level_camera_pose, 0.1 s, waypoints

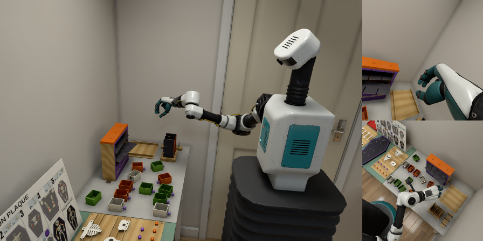R -90 523 1327, -46 87 18, -65 -47 60, 14, tips 15 32 125, 24 61 125, 7 61 125, -10 40 66, -21 39 60. Base. Camera 831, 2 39 92, 100 -5 0
R477631582454587518435453560014t500500500i500500500m500500500r500500500l500500500 B500500500

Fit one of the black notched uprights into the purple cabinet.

R477631582454587518435453560015m500502500 B503523469
